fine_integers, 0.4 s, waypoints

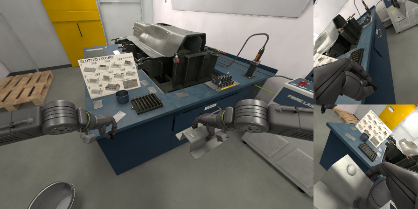R 427 -180 937, 0 0 -100, 86 50 0, 48, tips 13 9 104, 21 70 105, 5 70 105, -8 36 47, -18 35 42. L 424 183 937, 0 0 -100, -87 50 0, 8, tips 12 -28 104, 19 -48 105, 6 -50 105, -9 -36 47, -18 -35 43. Base. Head 0 40. Camera 139 -1 1331, 76 0 -65, 0 -100 0
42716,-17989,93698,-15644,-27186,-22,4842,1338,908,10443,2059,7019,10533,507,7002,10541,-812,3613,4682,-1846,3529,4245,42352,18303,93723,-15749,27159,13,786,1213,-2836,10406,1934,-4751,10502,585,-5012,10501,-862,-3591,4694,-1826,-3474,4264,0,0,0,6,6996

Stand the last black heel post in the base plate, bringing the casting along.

42737,-17991,93894,-15650,-27189,-13,3384,1726,5505,8647,1787,4569,10034,466,4560,9771,-823,3587,4670,-1807,3484,4290,42366,18295,93738,-15750,27165,1,0,1513,-4436,9806,1793,-4024,10243,504,-4024,10014,-892,-3532,4668,-1792,-3474,4256,1105,-2265,127,26,6991
